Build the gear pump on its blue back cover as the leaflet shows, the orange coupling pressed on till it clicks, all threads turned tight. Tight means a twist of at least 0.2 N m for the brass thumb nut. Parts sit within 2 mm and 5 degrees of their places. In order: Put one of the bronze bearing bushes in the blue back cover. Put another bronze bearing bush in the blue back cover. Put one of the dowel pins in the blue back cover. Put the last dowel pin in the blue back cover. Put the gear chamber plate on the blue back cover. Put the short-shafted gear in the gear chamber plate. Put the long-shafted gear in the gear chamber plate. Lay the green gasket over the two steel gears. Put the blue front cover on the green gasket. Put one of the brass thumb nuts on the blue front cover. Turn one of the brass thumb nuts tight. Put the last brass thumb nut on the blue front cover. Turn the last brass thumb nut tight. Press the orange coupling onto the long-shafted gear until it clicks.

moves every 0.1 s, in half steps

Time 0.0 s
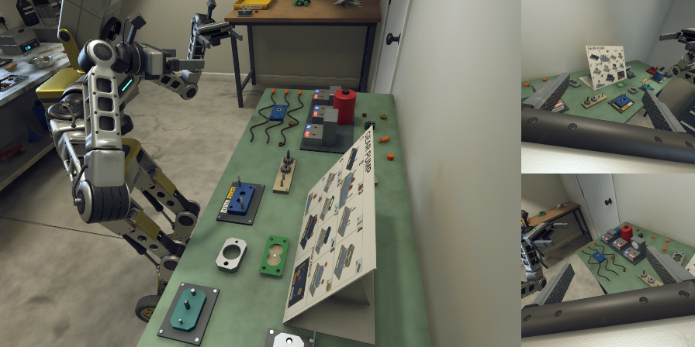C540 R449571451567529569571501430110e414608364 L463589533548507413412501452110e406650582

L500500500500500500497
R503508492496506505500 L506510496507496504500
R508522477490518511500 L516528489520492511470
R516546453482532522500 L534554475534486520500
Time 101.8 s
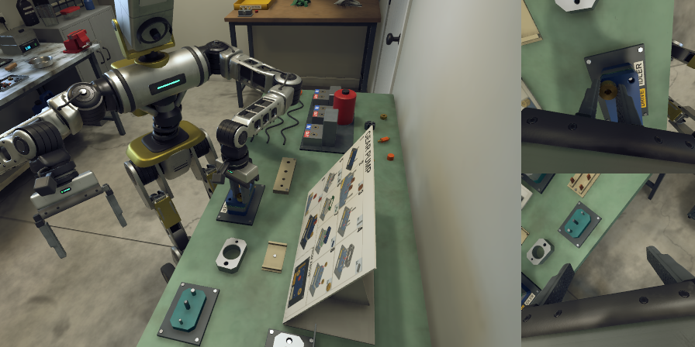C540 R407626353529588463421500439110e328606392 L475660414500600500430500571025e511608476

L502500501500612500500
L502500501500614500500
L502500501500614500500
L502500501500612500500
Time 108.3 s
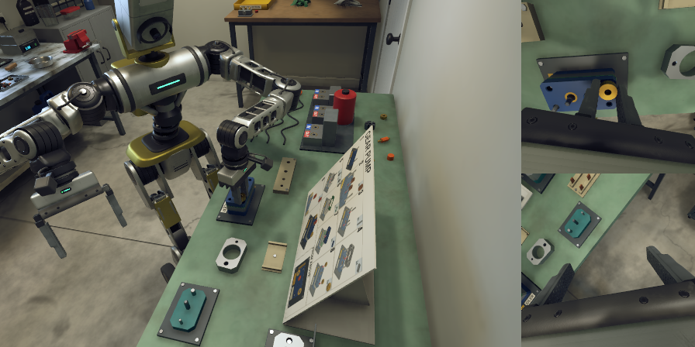C540 R407626353529588463421500439110e328606392 L475660414500600500441500419025e511612476

L500500500500614500500
L499500502500612500500
L499500502500612500500
L501500503500612500500
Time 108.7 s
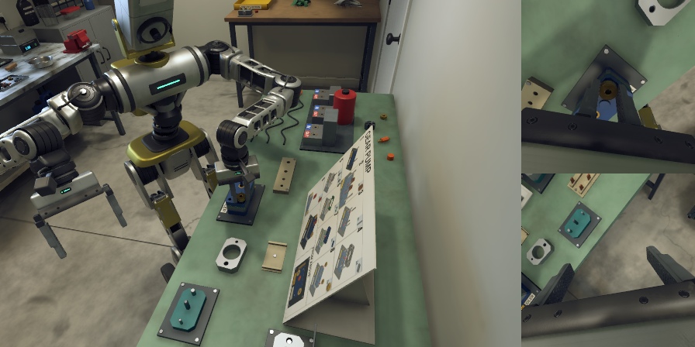C540 R407626353529588463420500439110e328606392 L475660414500600500401500489025e511610476

L501500503500612500500
L501500503500612500500
L502500501500614500500
L502500501500614500500
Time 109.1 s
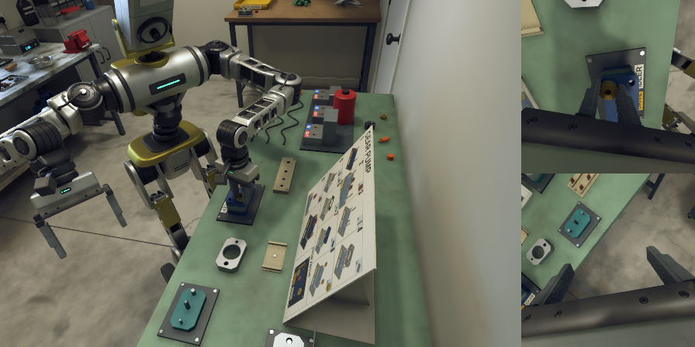C540 R407626353529588463421500439110e328606392 L475660414500600500424500565025e511608476

L502500501500612500500
L502500501500612500500
L502500501500612500500
L502500501500612500500
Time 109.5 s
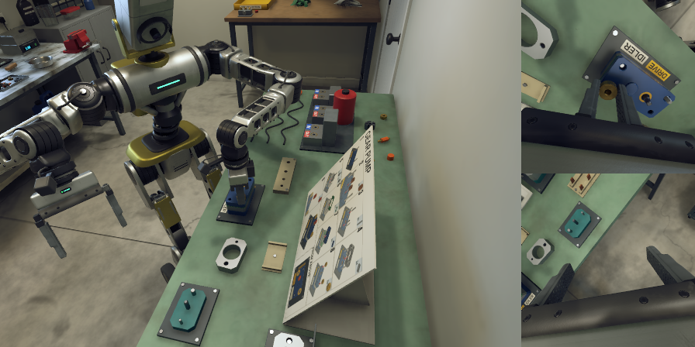C540 R407626353529588463421500439110e328606392 L475660414500600500496500600025e512606476

L502500501500612500500
L502500501500612500500
L503500499500612500500
L503500499500612500500
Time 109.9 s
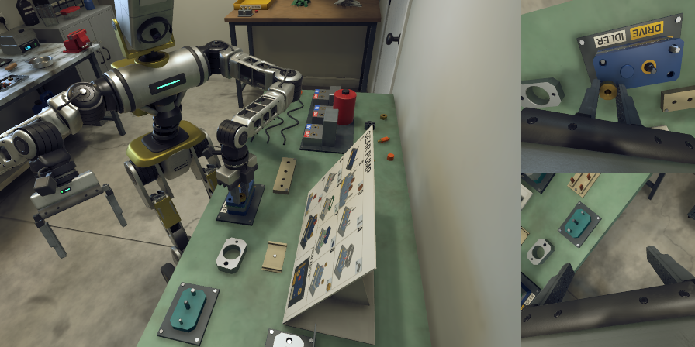C540 R407625353529588463421500439110e328606392 L475660414500600500570500572025e512605476

L503500499500612500500
L503500499498614499500
L503500499498614499500
L503500499500606500500
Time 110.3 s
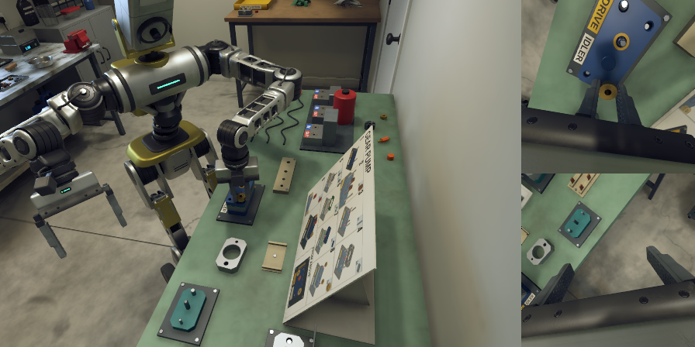C540 R407625353529588463421500439110e328606392 L475660414500600500600500497025e512604476

L501500498500566500500
hold
L501500498500504500500
hold
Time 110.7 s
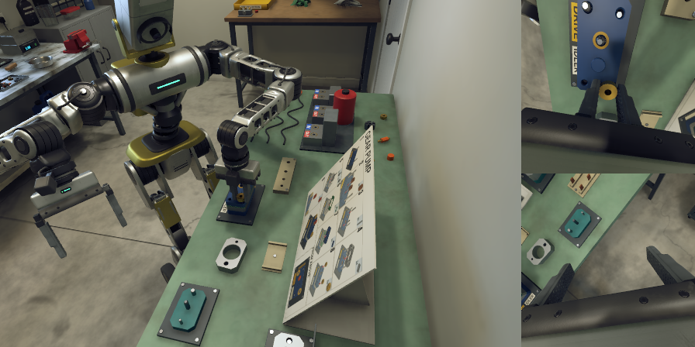C540 R407625353529588463421500439110e328606392 L475660414500600500595500468025e512604476

hold
L501500498500500500510
L501500498500500500507
hold
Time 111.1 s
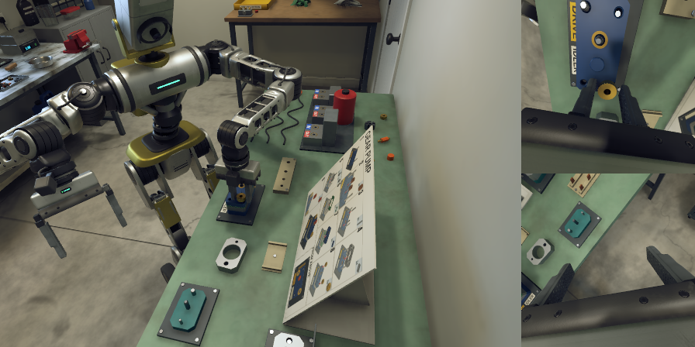C540 R407626353529588463421500439110e328606392 L475660414500600500595500468035e512604476

hold
L499500502500492500500
L500500500500454500500
L500500500500412500500
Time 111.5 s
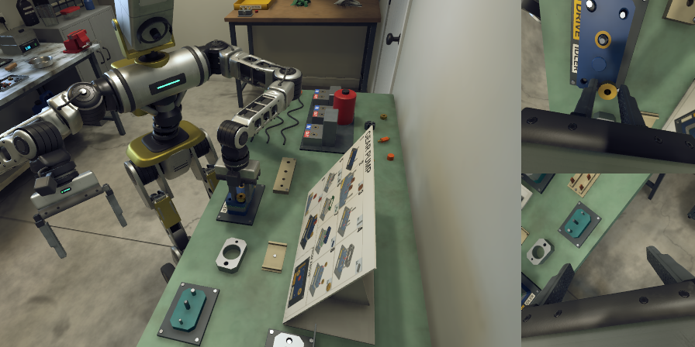C540 R407626353529588463421500439110e328606392 L475660414500600500598500481032e512604476

L500500500500392500500
L500500500500388500500
L500500500500388500500
L500500500500388500500
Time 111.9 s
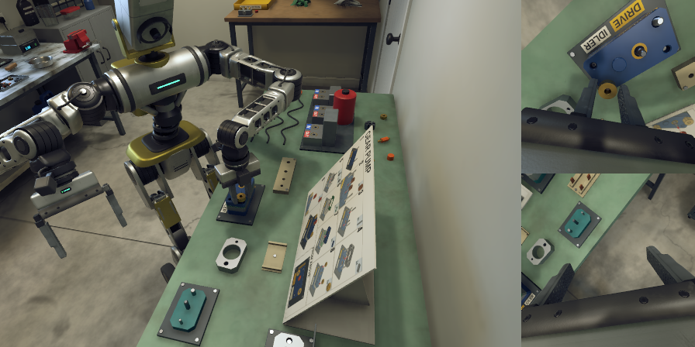C540 R407626353529588463421500439110e328606392 L475660414500600500582500557032e512605476

L500500500500388500500
L500502500500388500500
L500502500500388500500e499516502
L500500500500388500500
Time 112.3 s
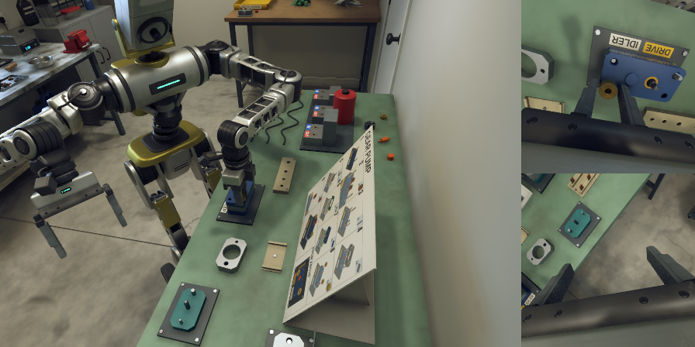C540 R407626353529588463421500439110e328606392 L475661414500600500515500599032e512607476

L500498500500386500500
L500500500500386500500
L498500499500388500500
L500500500500388500500
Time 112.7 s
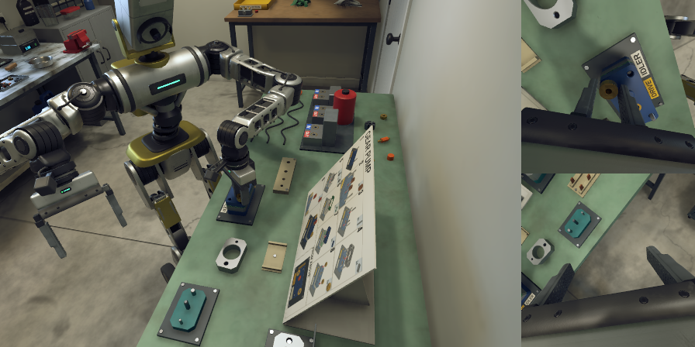C540 R407625353529588463420500439110e328606392 L475661414500600500446500584032e511608476

L500500500500388500500
L500500500500388500500
L500500500500388500500
L500500500500388500500
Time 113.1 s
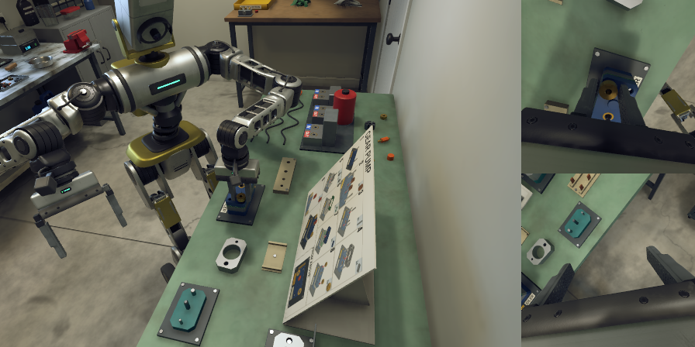C540 R407625353529588463421500439110e328606392 L475660414500600500402500518032e511610476

L500500500500388500500
L500500500500388500500
L500500500500386500500
L500500500500386500500
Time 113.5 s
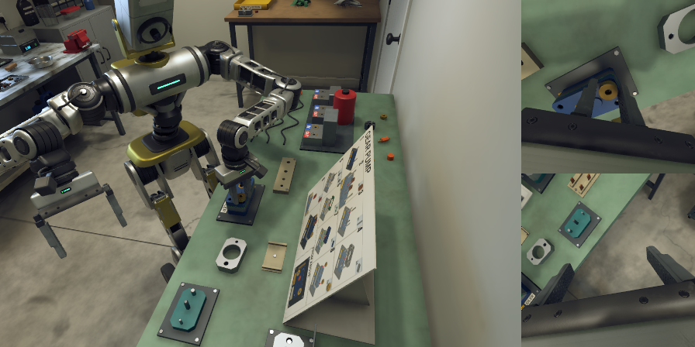C540 R407626353529588463421500439110e328606392 L475660414500600500420500440032e511612476

L500500500500388500500
L500500500500388500500
L500500500500388500500
L499502502502388501500
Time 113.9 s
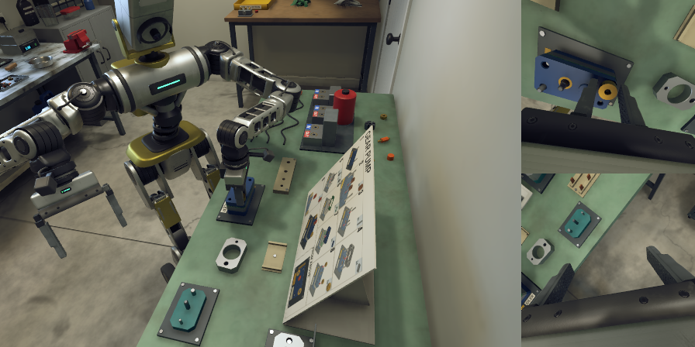C540 R407626353529588463421500439110e328606392 L475660414500600500499500400032e510614476

L500500500500388500500
L500500500500394500500
L500500500500434500500
L500500500500474500500
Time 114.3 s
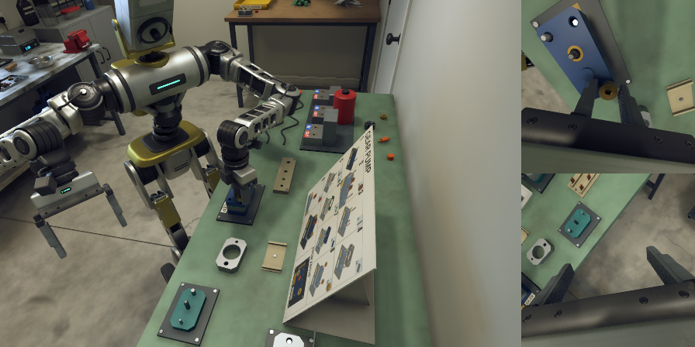C540 R407626353529588463421500439110e328606392 L475661414500600500563500422032e510617476

hold
L500500500500500500487
hold
hold
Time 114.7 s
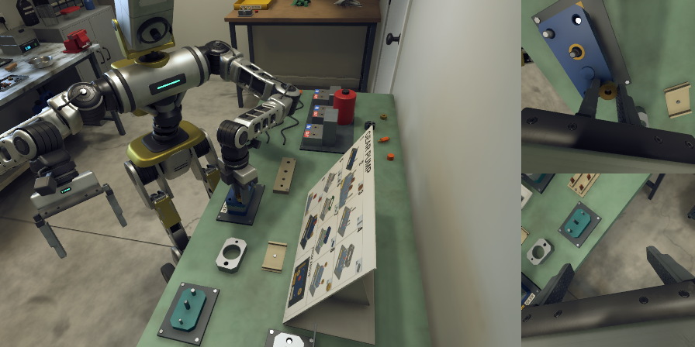C540 R407625353529588463421500439110e328606392 L475660414500600500565500424025e510617476

hold
L500500500500508500492
L500500500500546500500
L500500500500588500500
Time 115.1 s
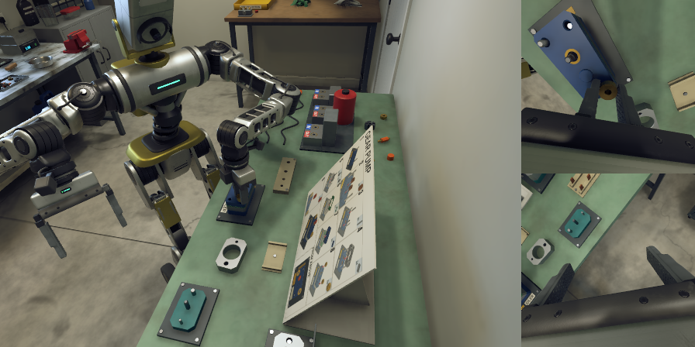C540 R407626353529588463421500439110e328606392 L475660414500600500546500411025e510616476

L500500500500608500500
L500500500500612500500
L500500500500612500500
L500500500500612500500
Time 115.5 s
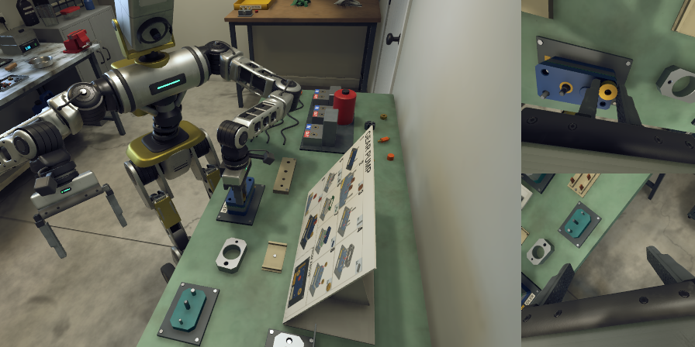C540 R407626353529588463421500439110e328606392 L475661414500600500477500403025e510613476

L500500500500612500500
L500500500500614500500
L500500500500614500500
L500500500500612500500
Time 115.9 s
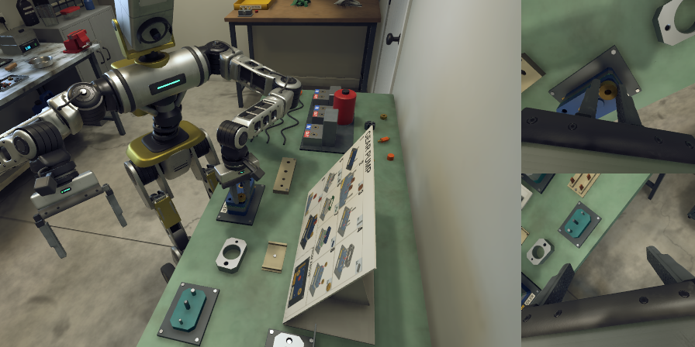C540 R407626353529588463421500439110e328606392 L475661414500600500413500450025e511611476

L499500502500612500500
L501500503500612500500
L502500501500612500500
L502500501500612500500
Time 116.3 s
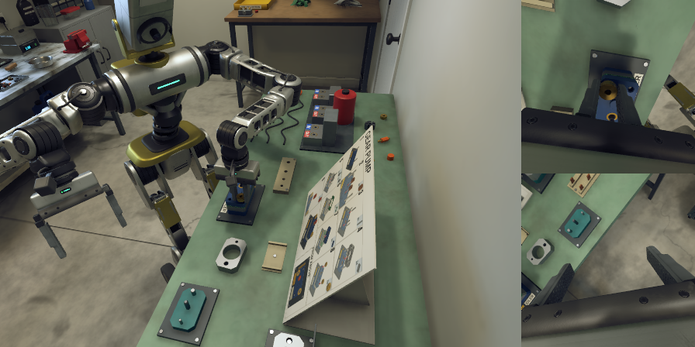C540 R407626353529588463420500439110e328606392 L475661414500600500408500539025e511609476

L502500501500612500500
L502500501500614500500
L502500501500614500500
L502500501500612500500
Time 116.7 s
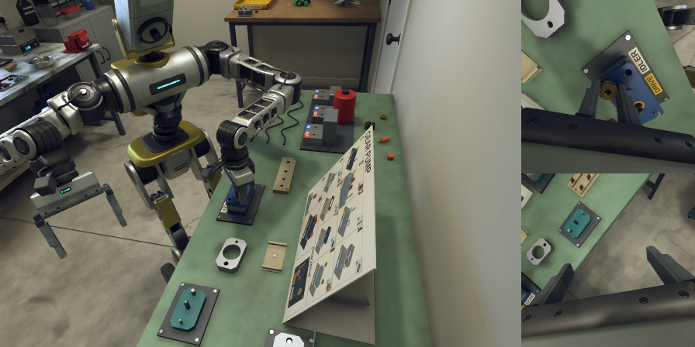C540 R407626353529588463421500439110e328606392 L475661414500600500466500594025e511607476

L502500501500612500500
L502500501500612500500
L502500501500612500500
L502500501500612500500
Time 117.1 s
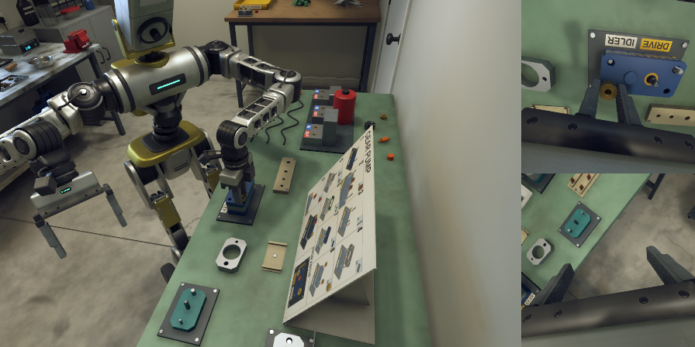C540 R407626353529588463421500439110e328606392 L475661414500600500536500593025e512606476

L503500499500612500500
L503500499500612500500
L503500499500612500500
L503500499500614500500
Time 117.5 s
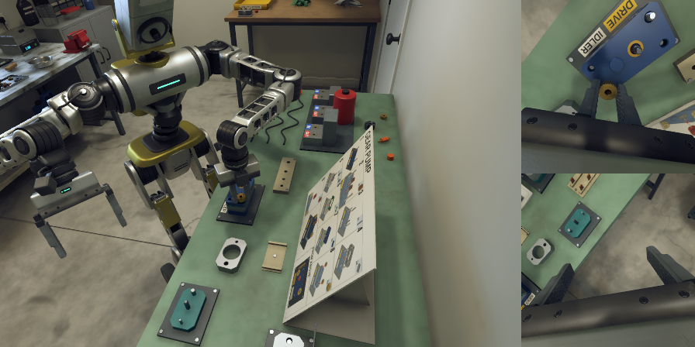C540 R407625353529588463421500439110e328606392 L475661414500600500596500528025e512605476

L503500499500614500500
L503500499500604500500
L501500498500566500500
L501500498500526500500
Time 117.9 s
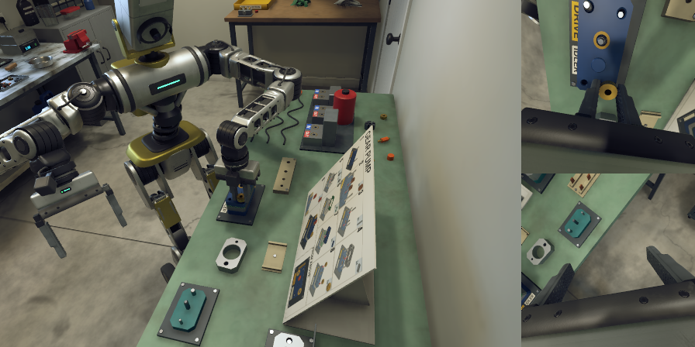C540 R407625353529588463421500439110e328606392 L475661414500600500595500469025e512604476

hold
hold
L501500498499500502510
L501500498499500502507
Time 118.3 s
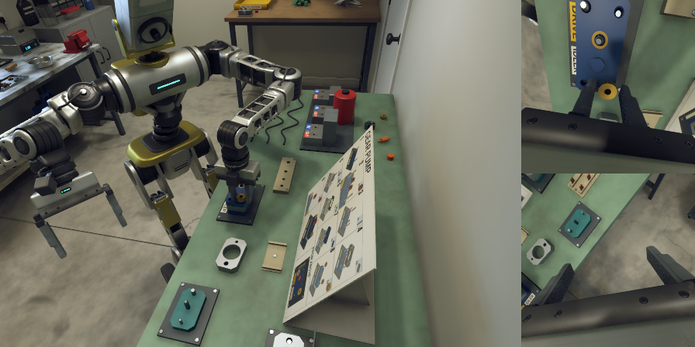C540 R407626353529588463421500439110e328606392 L475661414500600500595500468035e512604476

L500500500500492500500
L499500502500454500500
L498500499500412500500
L500500500500392500500
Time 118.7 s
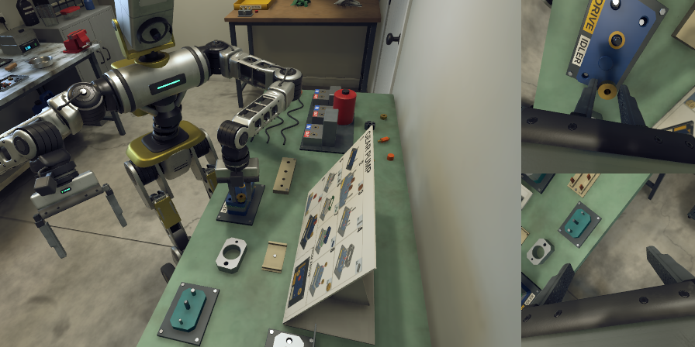C540 R407625353529588463421500439110e328606392 L475661414500600500600500509032e512604476

L500500500500388500500
L500500500500388500500
L500500500500388500500
L500500500500388500500
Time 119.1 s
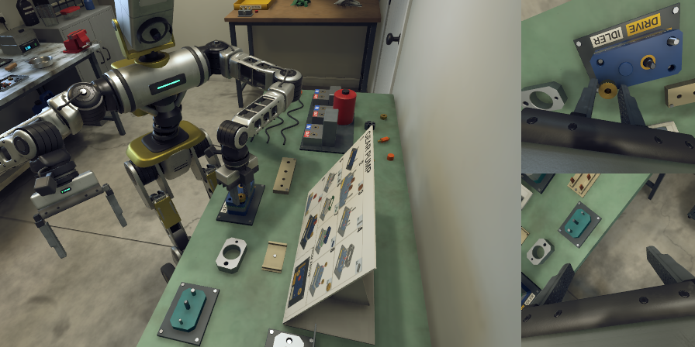C540 R407626353529588463421500439110e328606392 L475661414500600500561500579032e512605476

L500500500500388500500
L500500500500386500500
L500500500500386500500
L500500500500388500500
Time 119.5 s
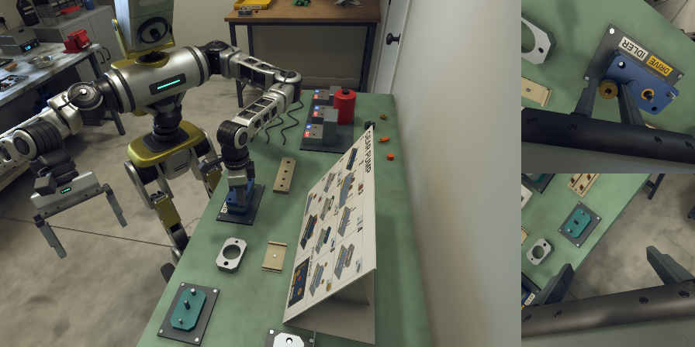C540 R407626353529588463421500439110e328606392 L475661414500600500484500599032e512606476

L500500500499388502500
L500500500500388500500
L500500500500388500500e499512502
L498500499500388500500
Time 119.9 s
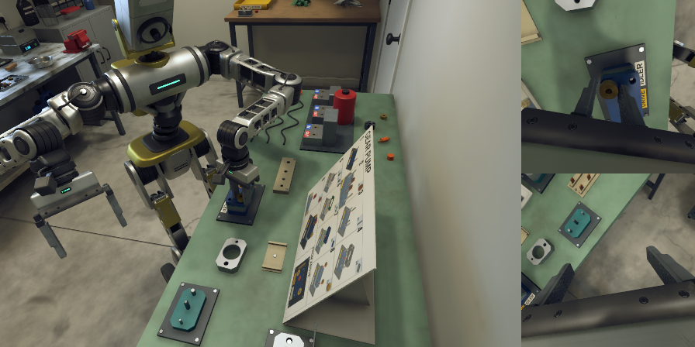C540 R407626353529588463421500439110e328606392 L475661414500600500417500556032e511608476

L500500500500388500500
L500500500500388500500
L500502500500388500500
L500500500500388500500
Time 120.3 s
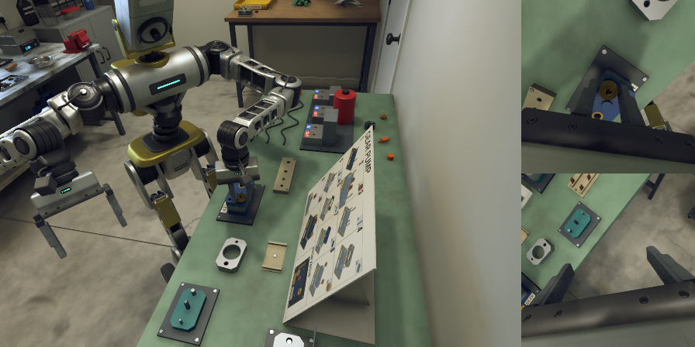C540 R407626353529588463421500439110e328606392 L475661414500600500403500478032e511610476

L500500500500386500500
L500500500500386500500
L500500500500388500500
L500500500500388500500
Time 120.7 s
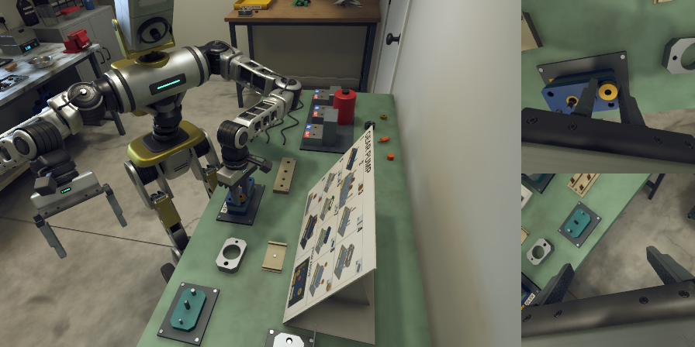C540 R407626353529588463421500439110e328606392 L475661414500600500450500413032e511612476

L500500500500388500500
L500500500500388500500
L500500500500388500500
L499500502502388501500e494520500
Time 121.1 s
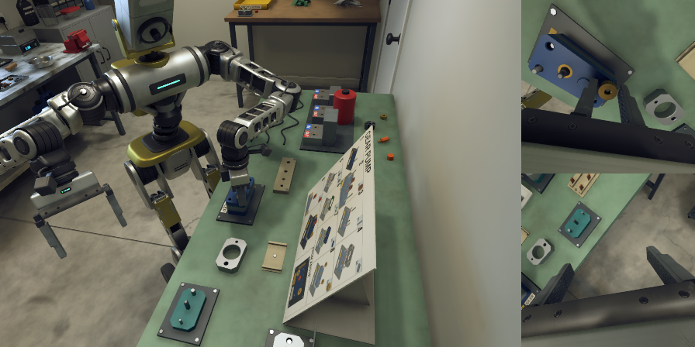C540 R407625353529588463421500439110e328606392 L475661414500600500529500404032e510614476

L500500500500394500500
L500500500500432500500
hold
hold
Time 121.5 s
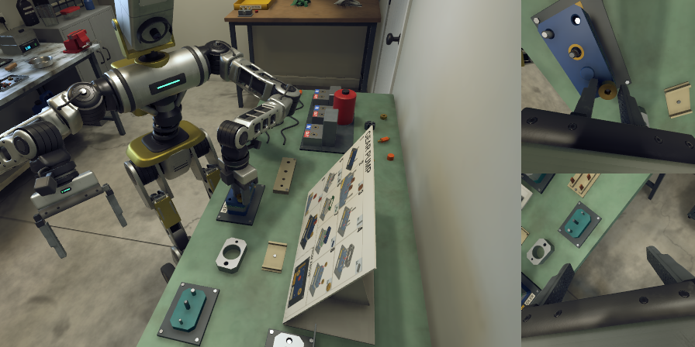C540 R407626353529588463421500439110e328606392 L475661414500600500565500424032e509617476

L500500500500500500487
hold
hold
hold
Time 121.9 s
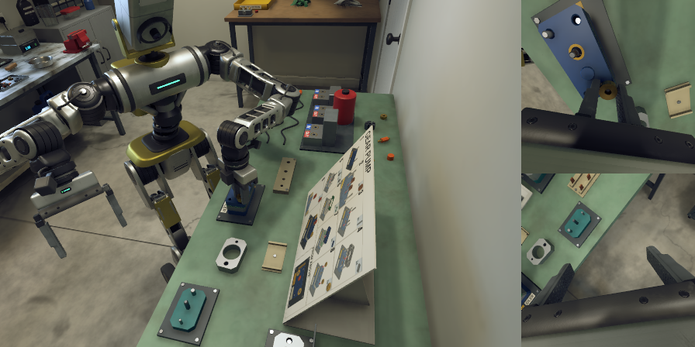C540 R407626353529588463421500439110e328606392 L475661414500600500565500424025e509617476

L500500500500508500500
L500500500500546500492
L500500500500588500500
L500500500500608500500
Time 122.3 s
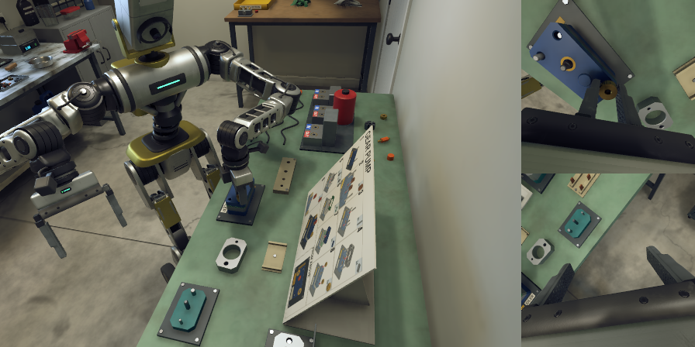C540 R407626353529588463421500439110e328606392 L475661414500600500528500404025e510616476

L500500500500612500500
L500500500500612500500
L500500500500612500500
L500500500500612500500
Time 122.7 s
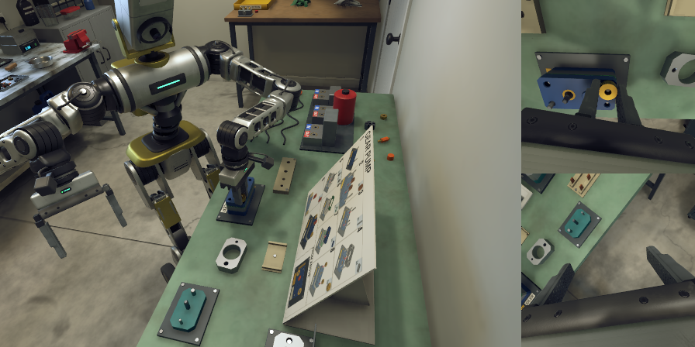C540 R407626353529588463420500439110e328606392 L475661414500600500449500414025e510613476

L500500500500612500500
L500500500500612500500
L500500500500614500500
L499500502500614500500
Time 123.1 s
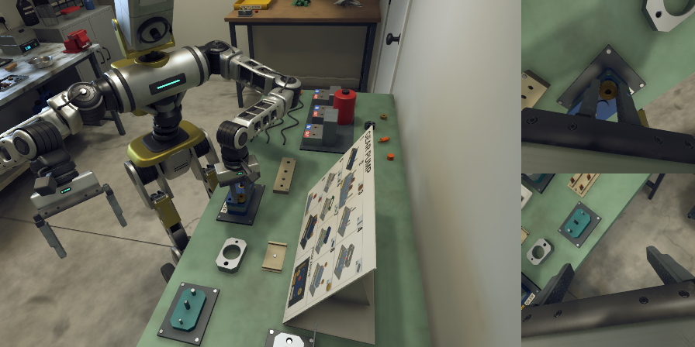C540 R407626353529588463421500439110e328606392 L475661414500600500402500479025e511610476

L501500503500612500500
L502500501500612500500
L502500501500612500500
L502500501500612500500
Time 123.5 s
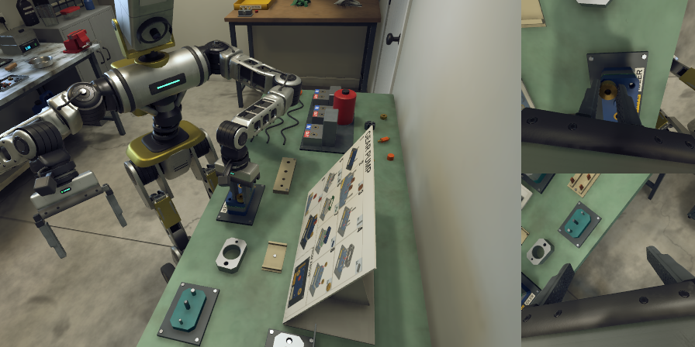C540 R407626353529588463421500439110e328606392 L475661414500600500418500557025e511609476

L502500501500612500500
L502500501500612500500
L502500501500612500500
L502500501500612500500
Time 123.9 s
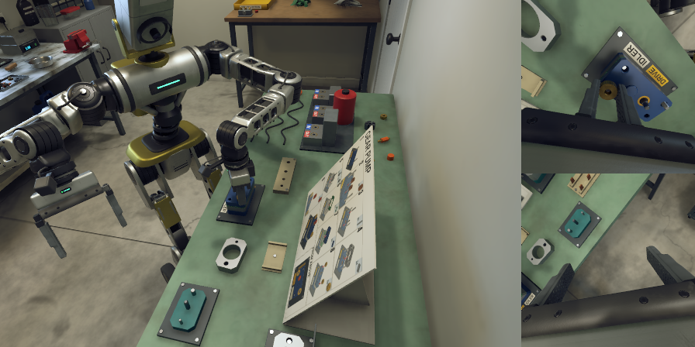C540 R407626353529588463421500439110e328606392 L475661414500600500475500597025e512607476

L502500501500614500500
L502500501500614500500
L502500501500612500500
L503500499500612500500
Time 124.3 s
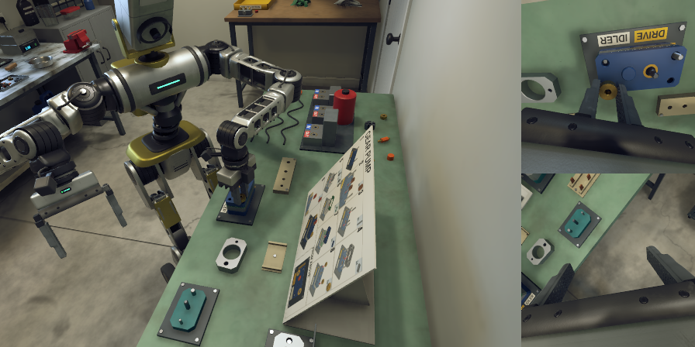C540 R407626353529588463421500439110e328606392 L475661414500600500563500578025e512606476

L503500499500612500500
L503500499500612500500
L503500499500612500500
L503500499500612500500
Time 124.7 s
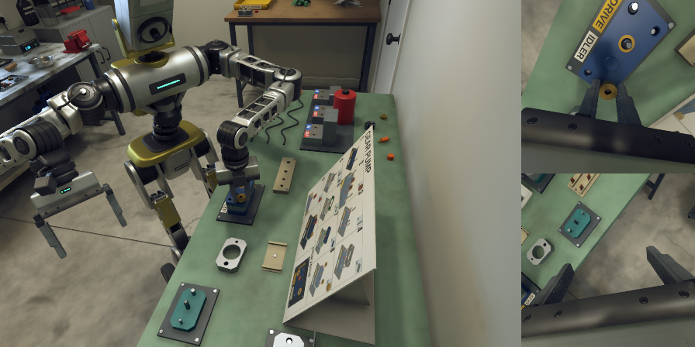C540 R407625353529588463421500439110e328606392 L475661414500600500600500508025e512605476

L503500499500606500500
L501500498500568500500
hold
L501500498500504500500
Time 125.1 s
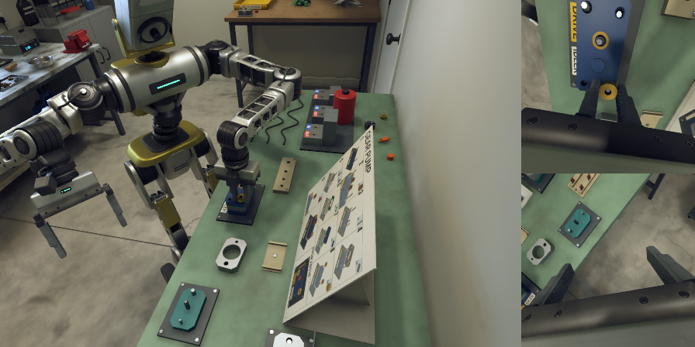C540 R407625353529588463421500439110e328606392 L475661414500600500595500468025e512604476

hold
hold
L501500498500498500510
L501500498500498500507
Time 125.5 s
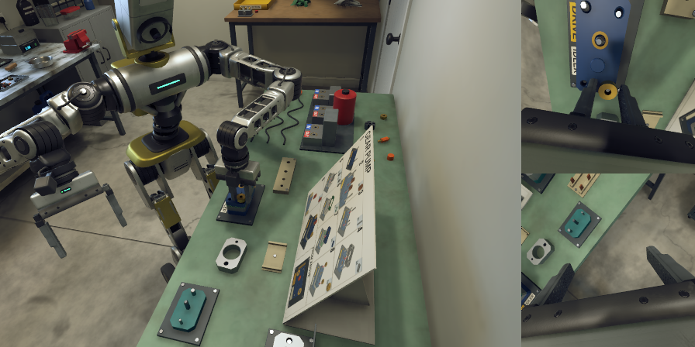C540 R407625353529588463421500439110e328606392 L475661414500600500595500468033e512604476

hold
hold
L499500502500494500500
L499500502500456500500
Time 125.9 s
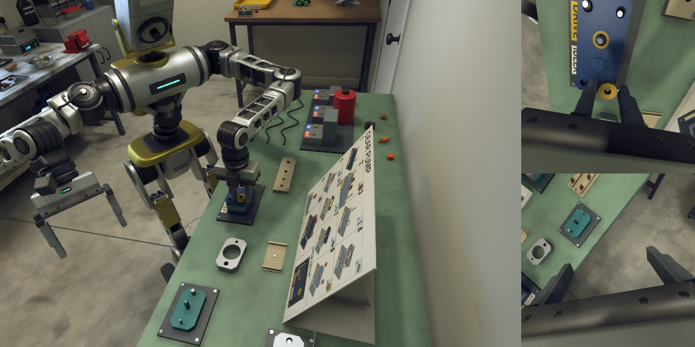C540 R407626353529588463421500439110e328606392 L475661414500600500596500473032e512604476

L500500500500414500500
L500500500500392500500
L500500500500388500500
L500500500500388500500
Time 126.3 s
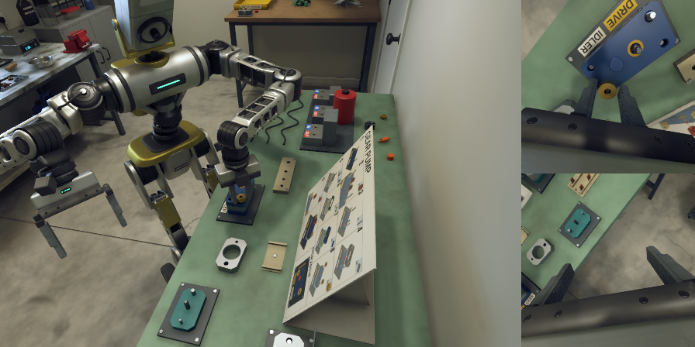C540 R407626353529588463421500439110e328606392 L475661414500600500588500548032e512605476

L500500500500388500500
L500502500500388500500
L500502500500388500500
L500500500500388500500
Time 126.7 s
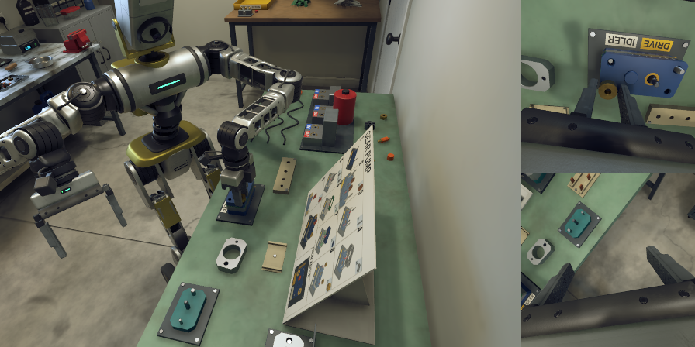C540 R407626353529588463421500439110e328606392 L475661414500600500525500597032e512606476

L500498500500388500500
L498500499500388500500
L488500498499388502500
L494500500500388500500
